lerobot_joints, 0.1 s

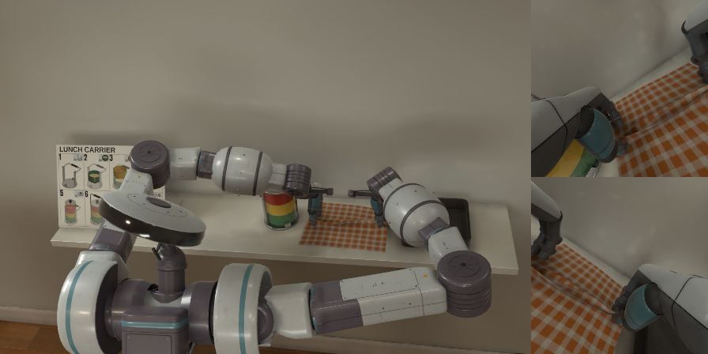R joints 2 97 32 113 73 -56 39, 693 -504 41, 0 0 -100, 100 -8 0, 0, tips 21 44 154, 30 61 154, 6 58 154. L joints 141 0 -103 92 69 -76 93, 712 -286 33, -3 0 -100, -100 7 3, 28, tips 22 -34 153, 30 -82 154, 6 -82 155. Torso joints 290. Base. Camera -809 -496 1270, 80 19 -57, 15 -98 -12
{"right_j1.pos": 2.4, "right_j2.pos": 97.1, "right_j3.pos": 32.3, "right_j4.pos": 113.1, "right_j5.pos": 73.0, "right_j6.pos": -55.6, "right_j7.pos": 38.7, "right_grip.pos": 0, "right_thumb_x.pos": 21.1, "right_thumb_y.pos": 44.3, "right_thumb_z.pos": 154.0, "right_index_x.pos": 29.7, "right_index_y.pos": 60.7, "right_index_z.pos": 154.3, "right_middle_x.pos": 5.6, "right_middle_y.pos": 58.2, "right_middle_z.pos": 153.6, "left_j1.pos": 140.6, "left_j2.pos": -0.3, "left_j3.pos": -103.3, "left_j4.pos": 91.9, "left_j5.pos": 68.8, "left_j6.pos": -75.9, "left_j7.pos": 93.4, "left_grip.pos": 23, "left_thumb_x.pos": 21.5, "left_thumb_y.pos": -33.9, "left_thumb_z.pos": 153.1, "left_index_x.pos": 29.9, "left_index_y.pos": -82.1, "left_index_z.pos": 154.5, "left_middle_x.pos": 5.7, "left_middle_y.pos": -82.1, "left_middle_z.pos": 154.6, "t1.pos": 290.0, "forward.pos": 0.0, "left.pos": 0.0, "turn_left.pos": 0.0}

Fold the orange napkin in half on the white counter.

{"right_j1.pos": 2.4, "right_j2.pos": 97.1, "right_j3.pos": 32.3, "right_j4.pos": 113.1, "right_j5.pos": 73.0, "right_j6.pos": -55.6, "right_j7.pos": 38.7, "right_grip.pos": 0, "right_thumb_x.pos": 22.3, "right_thumb_y.pos": 60.6, "right_thumb_z.pos": 149.3, "right_index_x.pos": 29.1, "right_index_y.pos": 52.5, "right_index_z.pos": 151.6, "right_middle_x.pos": 5.9, "right_middle_y.pos": 56.4, "right_middle_z.pos": 152.7, "left_j1.pos": 140.5, "left_j2.pos": -0.4, "left_j3.pos": -103.2, "left_j4.pos": 91.5, "left_j5.pos": 68.7, "left_j6.pos": -75.8, "left_j7.pos": 93.1, "left_grip.pos": 24, "left_thumb_x.pos": 21.5, "left_thumb_y.pos": -34.2, "left_thumb_z.pos": 153.2, "left_index_x.pos": 29.9, "left_index_y.pos": -82.9, "left_index_z.pos": 154.6, "left_middle_x.pos": 6.0, "left_middle_y.pos": -82.8, "left_middle_z.pos": 154.2, "t1.pos": 290.0, "forward.pos": 0.0, "left.pos": 0.0, "turn_left.pos": 0.0}
